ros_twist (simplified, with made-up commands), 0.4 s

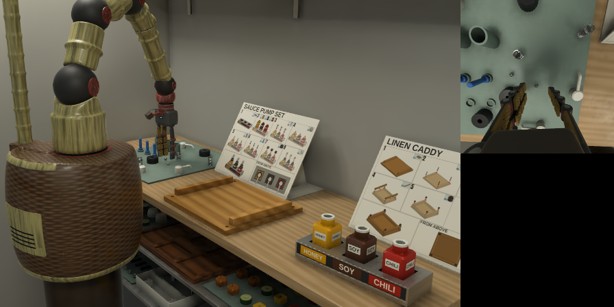R 594 161 64, 0 0 -100, -21 -98 0, 52. Base. Camera -969 -1260 664, 78 56 -28, 58 -82 0

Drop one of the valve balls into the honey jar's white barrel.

twist: {linear: {x: 0.004, y: -0.006, z: 0.000}, angular: {x: 0.00, y: 0.00, z: 0.00}}
gripper: {position: 0.052}
cmd_vel: {linear: {x: 0.000, y: 0.000}, angular: {z: 0.000}}
